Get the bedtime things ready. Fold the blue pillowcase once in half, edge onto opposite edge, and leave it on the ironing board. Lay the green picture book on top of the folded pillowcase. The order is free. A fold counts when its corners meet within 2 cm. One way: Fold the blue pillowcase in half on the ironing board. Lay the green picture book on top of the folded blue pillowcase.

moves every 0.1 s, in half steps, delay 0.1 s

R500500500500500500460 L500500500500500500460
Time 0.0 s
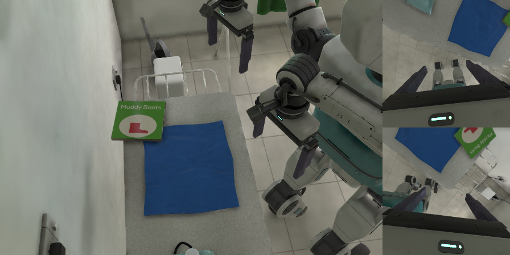C554 R521701459500600500442500582128e555649524 L545701378500600500442500582128e604645332

R499504497500504500460 L498504499500498500460
R499508497500512500460 L496508500500494500460
R498518492500526500500 L489520499500486500500
R496530486500540500500 L483530497500478500500
R495540484500554500460 L480540495500472500460
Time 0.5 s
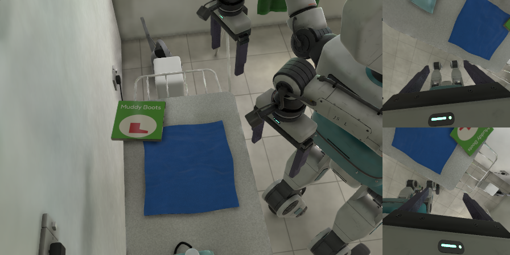C554 R520704458500600500455500589101e555648524 L544704377500600500436500577101e603646332

R495546481500564500460 L475548495500468500460
R494550478500568500460e495482481 L472550496500466500460
R495550476500568500460e477498487 L473550494500464500460
R492550477499568502468e477498487 L473550494500464500460
R494550478499570502500e477496484 L472548496499466502477
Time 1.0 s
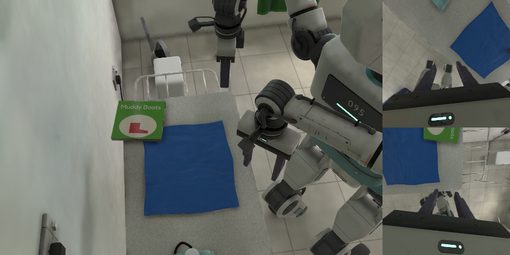C554 R519719452500600501522499598048e553643518 L536719376501600500413501549048e598651333

R495550476497570501500e473498482 L472548496499466502500
R495550476497568501500e470502483 L472550496502464501500
R494550478500568500500e473496475 L473552494502464501500
R494548478500570500500e471498474 L473550494499466502500
R495548481499568502500e467506481 L475550495499466502500
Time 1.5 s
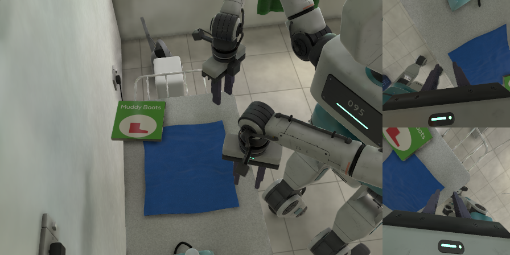C554 R517733445500600501578499563042e545642511 L529733374500600500402500517042e592656336

R495550484497566501500e466510483 L477548496500466500500
R497546485498560499500e468514487 L483544497500470500500
R497536489500550500500e478508485 L489538499500476500500
R498526495499536502500e491498488 L494528499500482500500
R501516498499522502500 L498518499500488500500
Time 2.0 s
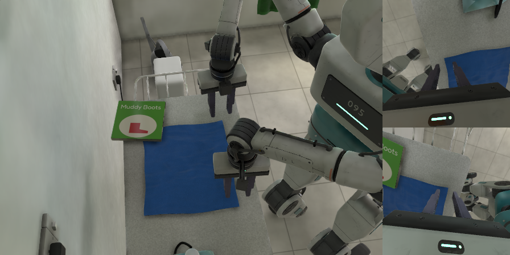C554 R516744442500600500599500517042e537644506 L524744374501600500400501491042e588661338

R500508500500512500500 L500508500
hold
L500500500
hold
R500500500500500500482 L500500500499500502482
R497508498 L495508497
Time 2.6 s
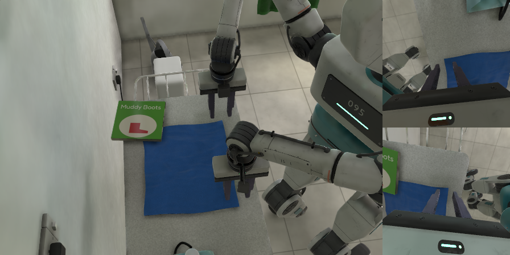C554 R516745442500600500599500511042e537643505 L524745374500600500401500489042e588661338

R492520498e484512496 L488520493
R489534496e470526499 L486534492
R489544496e468526496 L487544495
R493538496e475514491 L490538497
R498524499e488506493 L498526499
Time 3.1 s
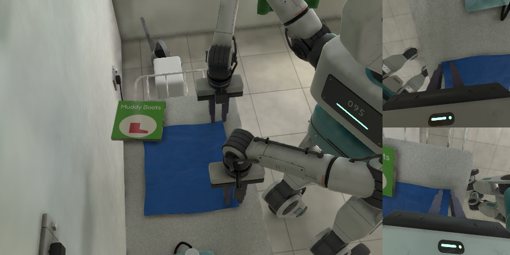C554 R514754441500600500599499511024e531648503 L521754372500600500401500489024e585666338

R500512500 L500512500
hold
hold
R498500499 L500502500
R500504500 L500504500
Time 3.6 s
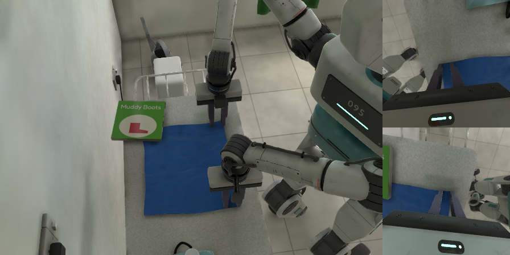C554 R514756441500600500599500511024e530648502 L521756372500600500401500489024e585667338

R500508500 L500506500
L500504500
hold
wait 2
R498504499500500500490 L498504499501500498490
R496504500500500500490 L497504498501500498490
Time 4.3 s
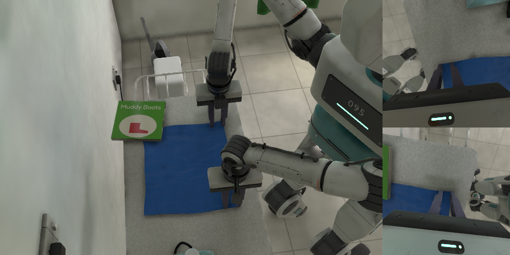C554 R514757441500600500599500511024e529649502 L521757372500600500401500489024e584668338

R494504499500500500490 L494504499500500500490
R491504500
R491504500 L494504499500500500491
R496504500500500500493 L494504499500500500493
R493502501500500500493 L492502498500500500495
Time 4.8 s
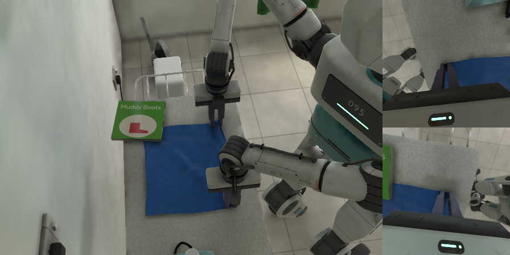C554 R513757441500600500599500511014e529649502 L520757372500600500401500489005e584668339

R491502500500500500493 L494502499
R496500500500500500495 L494500499
R496498500 L494498499
R497490501 L496490500e501490507
R500476500 L500476500
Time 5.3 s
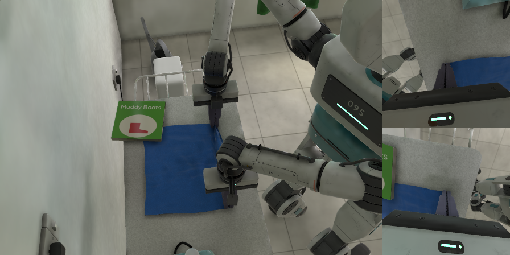C554 R511756441500600500599500511002e529649502 L519756372500600500401500489002e584669339

R500460500 L500458500
R500452500 L500452500
R500468500 L500468500
R502490501
hold
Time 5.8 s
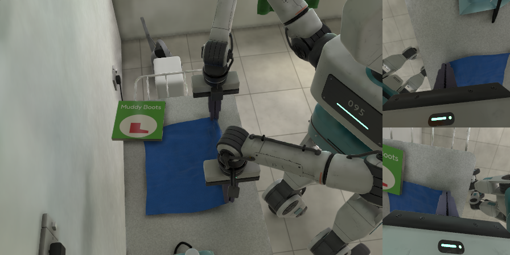C554 R511747441500600500599500511002e533647505 L519747372500600500401500489002e585665340

hold
hold
R504486500 L505486498
R510468499500498500500 L513468498500498500500
R521442496 L525444496
R529422493501498498500 L533422494500498500500e536450488
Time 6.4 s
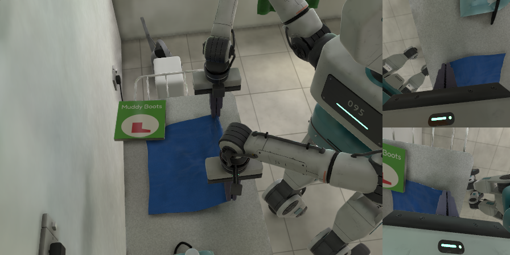C554 R514740440500600500599501512002e536646507 L522740372500600500401500488002e588660338

R532412493501496498500 L538410494500496500500e542444491
R533408494 L540408495e542450491
R532406495501498498500 L541406493499498497500e541454493
R533406494501496498500e525488505 L541406493499496497500
R532408493e514494503 L540406495
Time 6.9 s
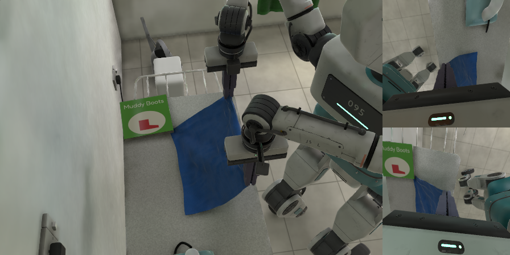C554 R522717439500600500599500515002e544641510 L531717370500600500401500486002e598649336

R531408494500498500500e517488498 L540406495500498500500
R532406493500496500500 L540406495500496500500
R527416492 L536416493
R495460488501498498500e488496484 L501460489501498498500
R459508484501498498500e457512483 L464508486499498497500
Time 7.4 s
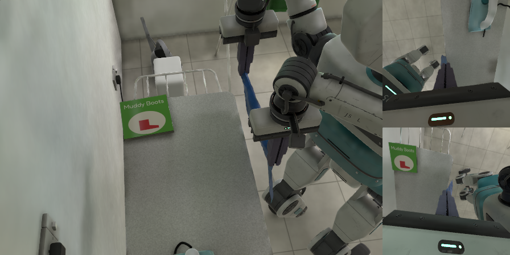C554 R529693436500600500598500518002e549637508 L541692368499600501402499482002e608639337

R433546485 L437548485
R426564485 L427564486
R423564486 L423564486
R418562486 L418562486501500503500e444548530
R417562488 L418562486501500507500
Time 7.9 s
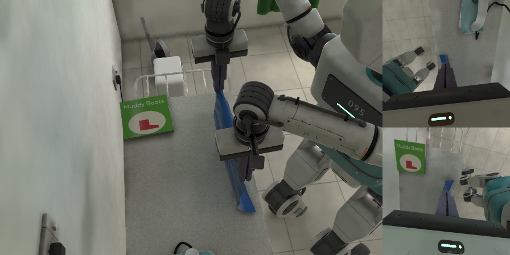C554 R509708432501600500598499518002e537641501 L521708364501600501402501482002e592651343

R418560486 L418558486500500512500
R419556484 L420556487502500517500
R423554486 L423554486502500524500
R435548489 L433546488501498523500
R448538491e469526482 L446536490502498517500
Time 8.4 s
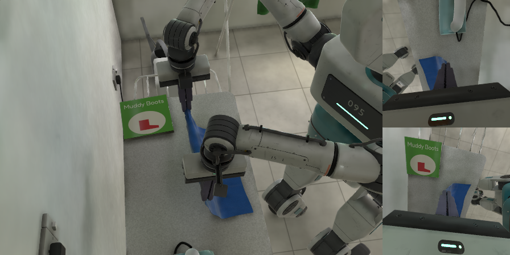C554 R488723428501600500598499518002e526646492 L500723360485599502403486481002e584663345

R464524495e474526492 L465524494500500512500
R479514497e485520498 L479514497
R492506498 L490504497500500504500
hold
L500500500
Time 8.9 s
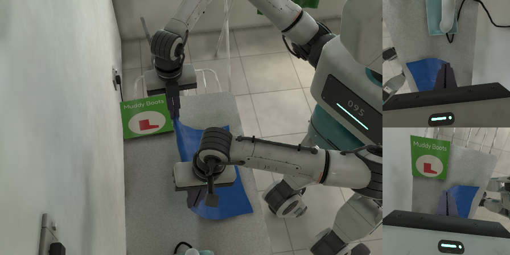C554 R482727427500600500598500518002e522651491 L495727359480598502404480481002e582667346

hold
hold
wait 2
R514506503 L512506502500500496500
R530514508 L530514508500500491500e508488493
R553526516 L553528516497500485500e510484490
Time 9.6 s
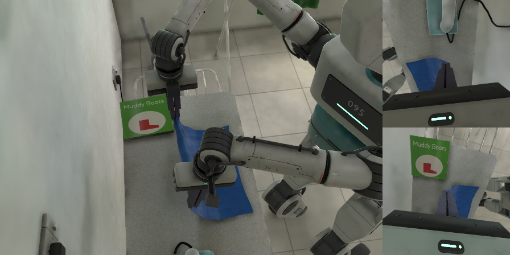C554 R484728428500600500598500518002e522650491 L496728359481598502404482481002e583666345

R575538522 L572538520497502477500e510488487
R586546523 L582546521497502477500
R588550520500502500500 L585550521497500480500
R587556517 L585554516
R583560515 L582558514e534482457
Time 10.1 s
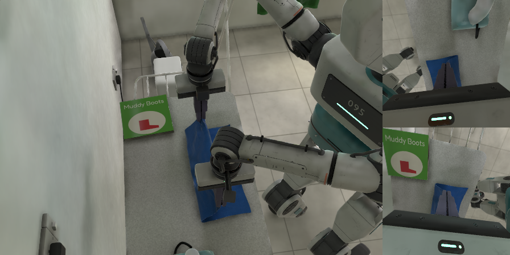C554 R506740434499600500598501517002e527653504 L517740365499600500402499482002e588662337

R568560513 L568560511501502498500e525490468
R548558509 L550558510e512502479
R526546503 L528548504
R509530500501500498523 L509532500501500498523
R500518500 L500518500
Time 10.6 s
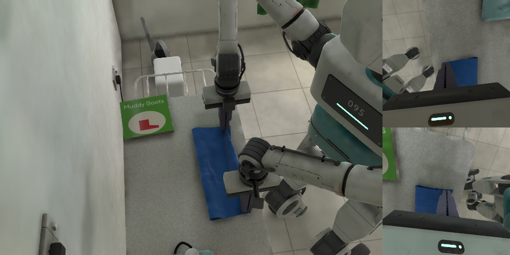C554 R520755436500600500599500517002e525655503 L531755368500600500401500483002e592662331

R499510502 L500508500
hold
R500500500
hold
R500498500
R500488500 L500490500
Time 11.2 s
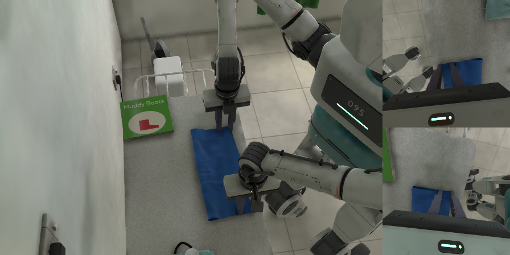C554 R520756436500600500599500517025e525655503 L531756367500600500401500483025e591662331

R500476500500500500520 L500474500500500500520
R500454500 L500452500
R500440500 L500442500
R500460500 L500460500
R500488500 L500486500
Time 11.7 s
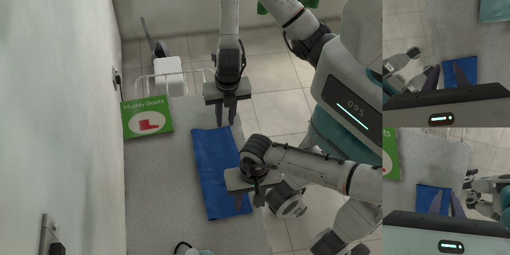C554 R520747436500600500599500517025e528653506 L531747368500600500401500483045e593659331

R498500499500500500500
hold
hold
hold
R497490501497504501540
R490480501495508502540
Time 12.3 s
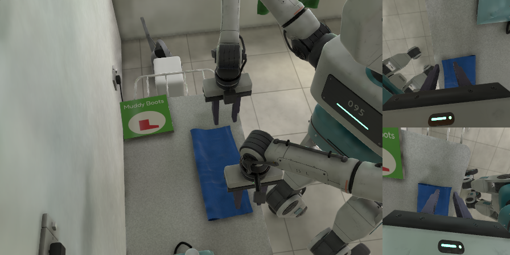C554 R519745436500600500599500517045e529653507 L531745368500600500401500483045e594658331

R464476507492516502540
R434478511489524503540
R411486514485532503522e502546540
R400496519482534504500
R392500519481536505500
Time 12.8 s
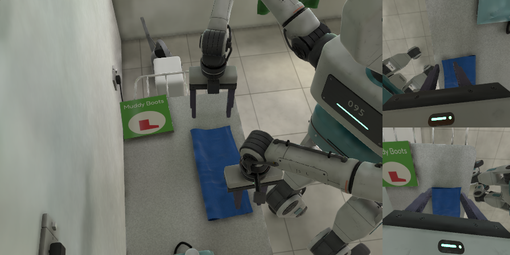C554 R503740439497599488600503495092e531663517 L531745368500600500401500483045e594658331

R391500518483536506500
R392498517483536506500
R392498519483536506500
R392498519483536506500
R398500518484534507500
